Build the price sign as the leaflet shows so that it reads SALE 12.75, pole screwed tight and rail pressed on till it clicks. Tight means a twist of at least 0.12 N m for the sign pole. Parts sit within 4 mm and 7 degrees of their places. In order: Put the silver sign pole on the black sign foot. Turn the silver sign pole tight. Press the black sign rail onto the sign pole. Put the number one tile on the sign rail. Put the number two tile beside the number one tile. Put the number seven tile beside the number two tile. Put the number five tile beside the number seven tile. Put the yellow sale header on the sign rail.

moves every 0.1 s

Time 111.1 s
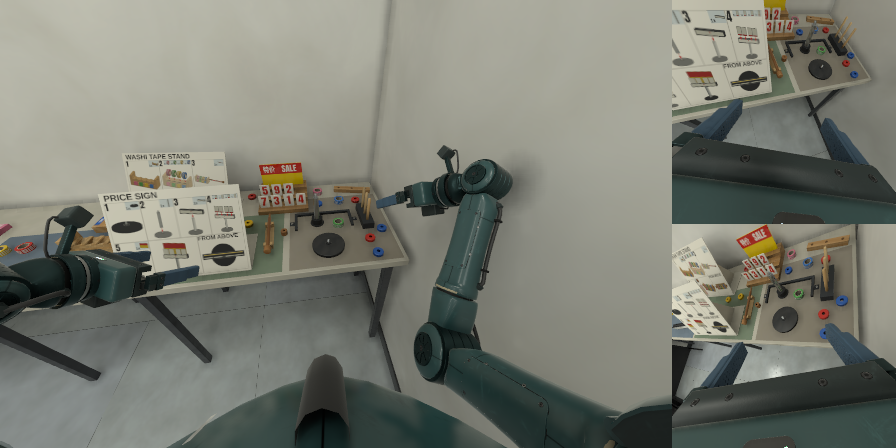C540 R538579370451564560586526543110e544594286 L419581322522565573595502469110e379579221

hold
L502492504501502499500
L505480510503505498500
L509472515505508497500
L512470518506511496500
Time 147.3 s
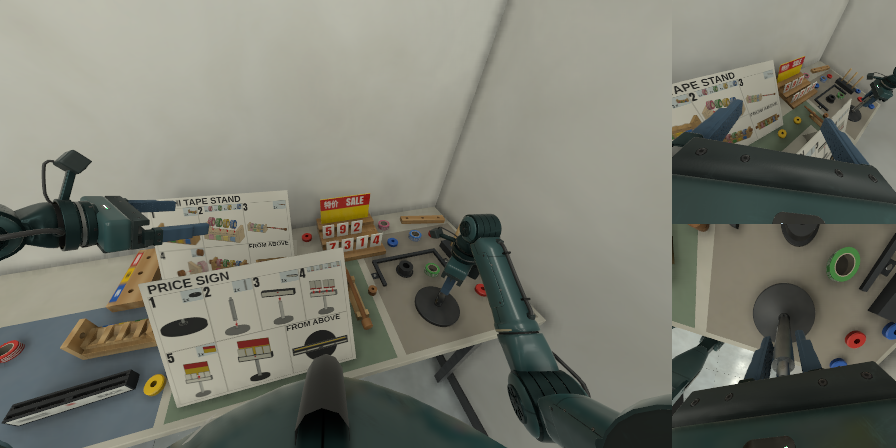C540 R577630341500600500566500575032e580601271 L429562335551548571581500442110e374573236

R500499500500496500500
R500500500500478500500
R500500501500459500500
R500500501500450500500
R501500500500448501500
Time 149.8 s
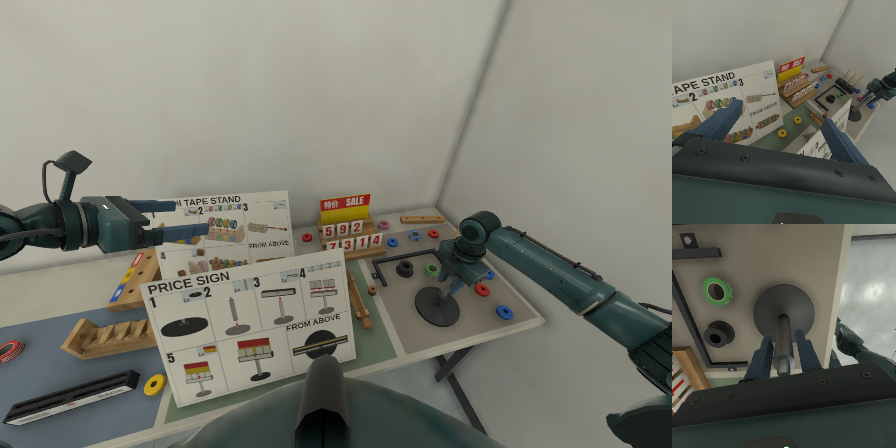C540 R577629341500600500550500413032e612574275 L429562335551548571581500442110e375573236

R500500500500448500500
R500500500500452500500
R500499500500469501500
hold
hold
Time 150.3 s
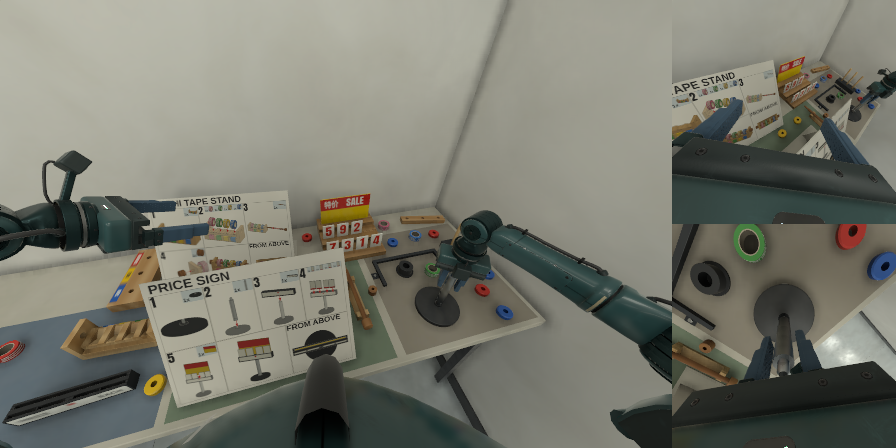C540 R577629341500600500593501463032e614571275 L429562335551548571581500442110e375573236

R500501500500500500468
hold
hold
R500500500
R500501500
R500504500
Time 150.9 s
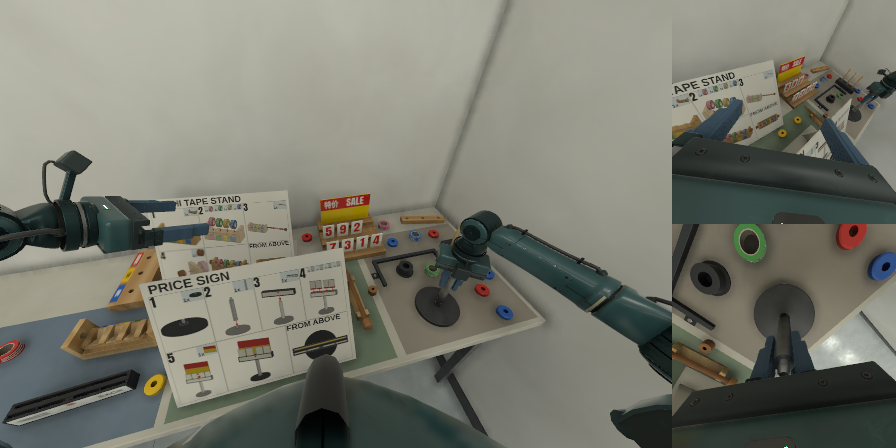C540 R577629341500600500593501463021e614571275 L429562335551548571581500442110e375573237

R500508500500504500500
R500509500500522500500
R500509500500541500500
R500509500500551500500
R500509500500552500500
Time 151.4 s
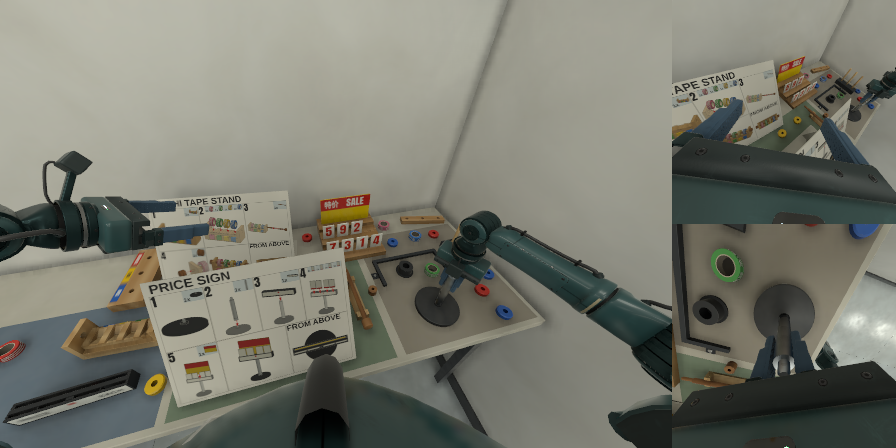C540 R577629342500600500563500423021e612573275 L430562335551548571581500442110e375574237

R500509500500552500500
R500509500500553500500
R500509500500553500500
R500509500500553500500
R500509500500553500500
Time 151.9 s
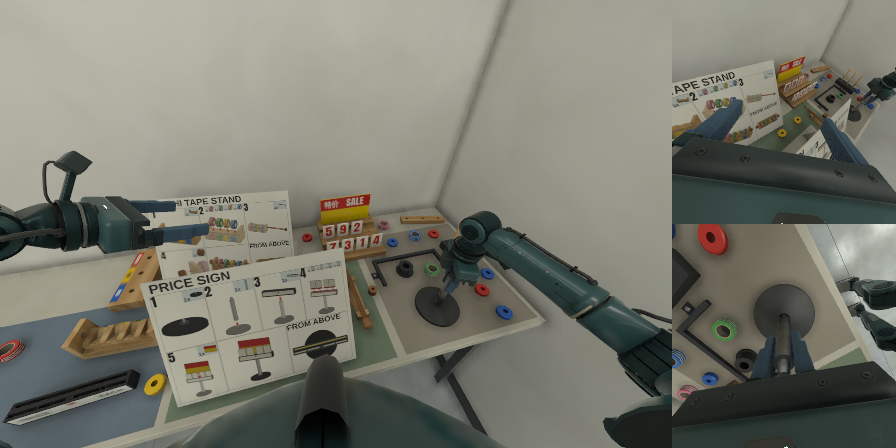C540 R577629342500600500482500402021e610578274 L430562335551548571581500442110e375574237

R500510500500553500500
R500510500500553500500
R500510500500553500500
R500510500500553500500
R500510500500553500500
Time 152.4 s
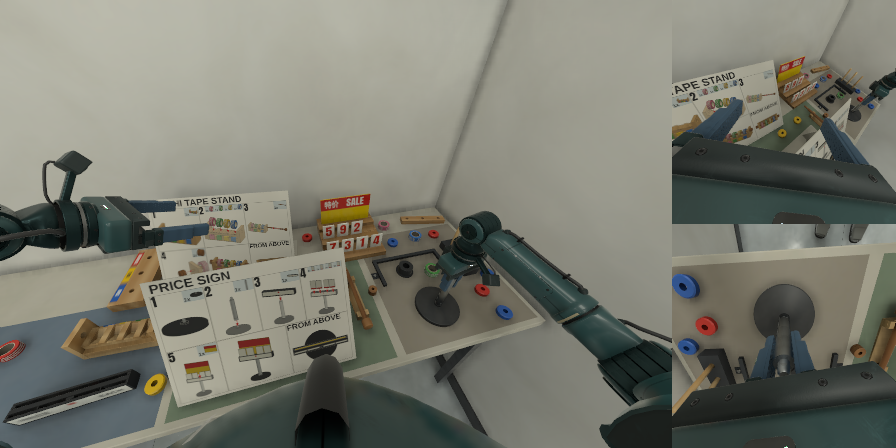C540 R577629342500600500405500468021e606583273 L430562335551548571581500442110e375574237

R500510500500553500500
R500510500500553500500
R500510500500553500500
R500510500500553500500
R501510500500553500500
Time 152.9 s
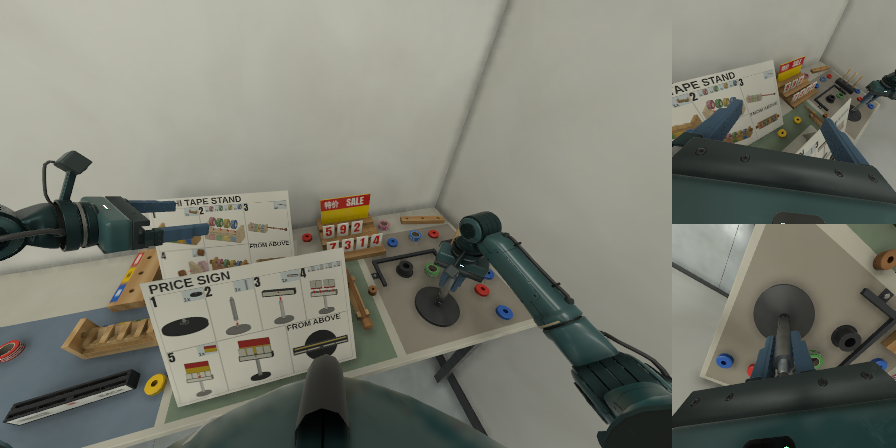C540 R577629342500600500420500560021e599590272 L430562335551548571581500442110e375574237

R501510500500553500500
R500510500500553500500
R500510499500553500500
R501510499500553500500
R501510499499554500500
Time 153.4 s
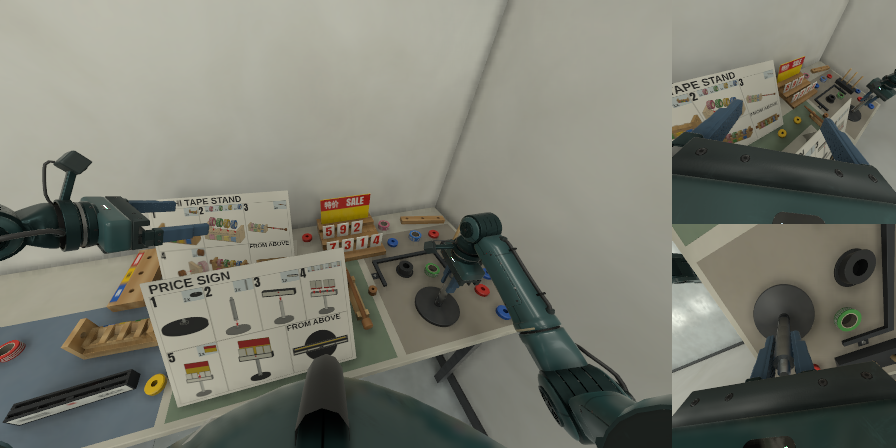C540 R577629342500600501504499600021e589597271 L430562335551548571581500442110e375573237

R500510499499554500500
R500510499499550500500
R500510499499531500500e488506497
R500510499499512500500
hold
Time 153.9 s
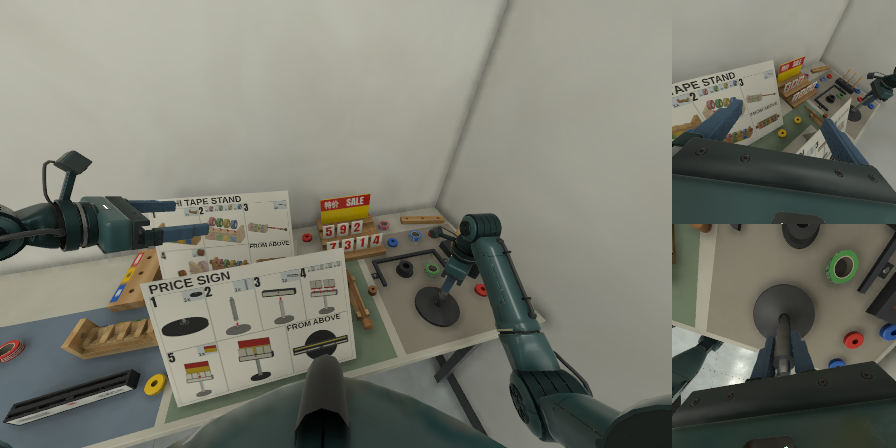C540 R577629342500600501565499576021e581601271 L430562335551548571581500442110e375573237

hold
R500507499
R500504499499500500511
R500503499
hold
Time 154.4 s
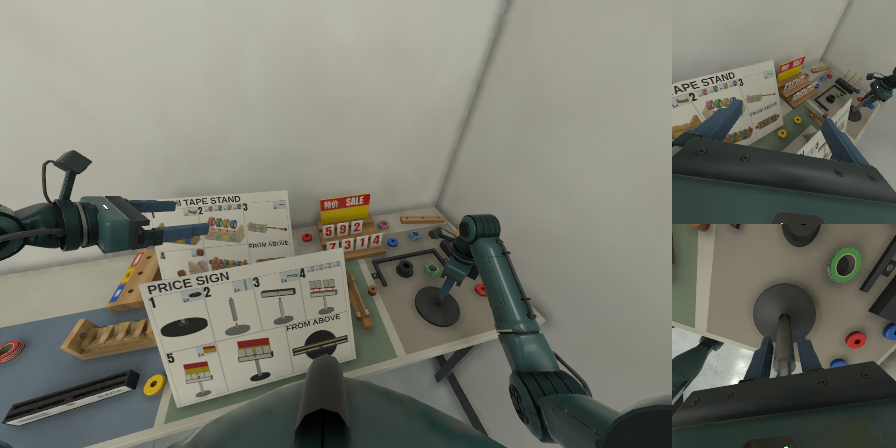C540 R577630341500600500566500576032e580601271 L429562335551548571581500442110e374573236

hold
R501500500500497500500
R501500500500479500500
R500500500500459500500
R500499500500449500500
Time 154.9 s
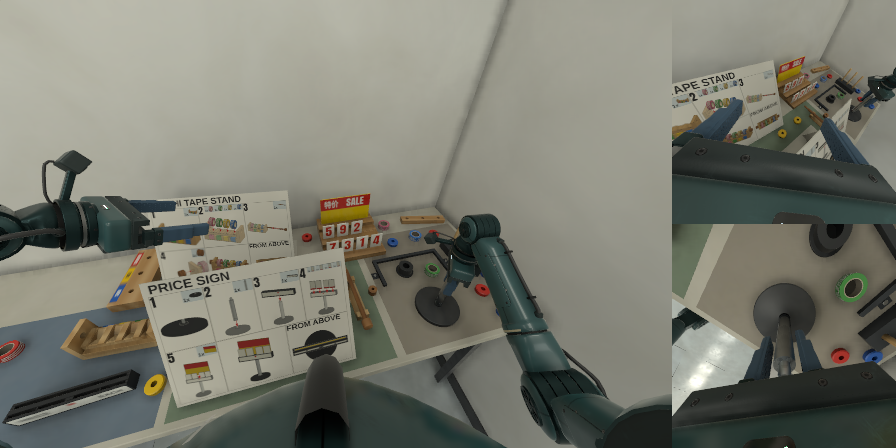C540 R577630341501600500530500595032e584599271 L429562335551548571581500441110e375573237

R500499500500448501500
R500500501500448501500
R500500500500448501500
R500500500500448500500
R500500500500448500500
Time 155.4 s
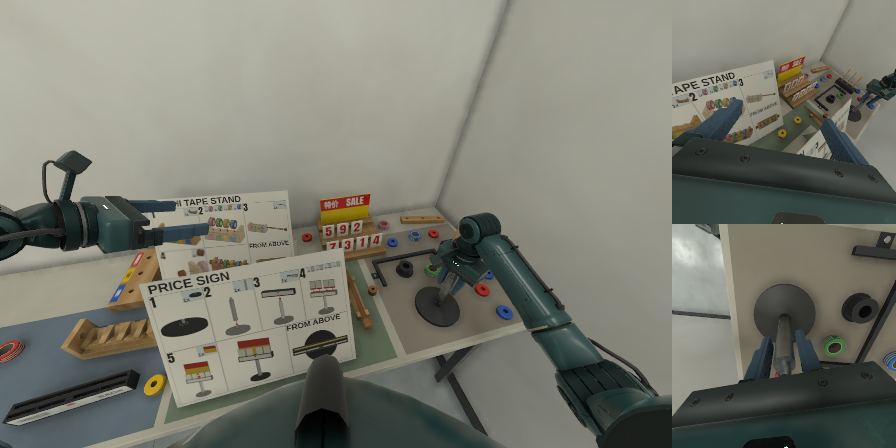C540 R577630341501600500438500579032e595593271 L429562335551548571581500441110e375573237

R500500500500448500500
R501500500500448501500
R501499500500449501500
R500499500500449500500
R499500500500448500500
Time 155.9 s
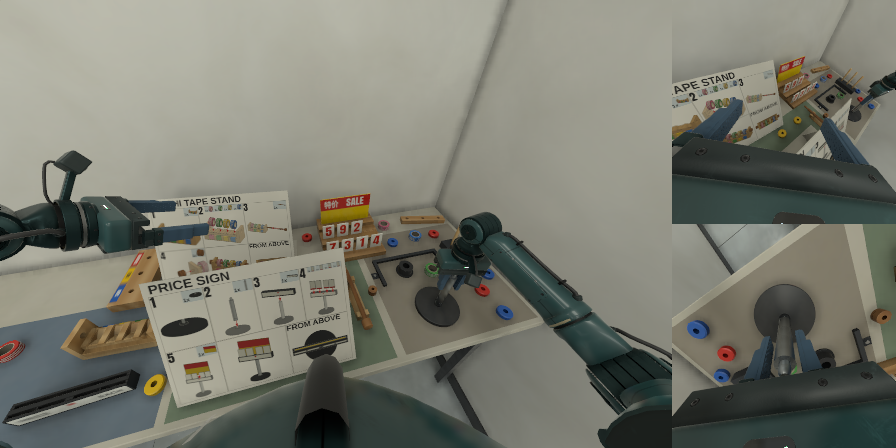C540 R577630341500600500400501494032e603586272 L429562335551548571581500442110e375573236

R500500501500448500500
R500500501500448500500
R500500500500448500500
R500500499499448500500
R500499500500448500500
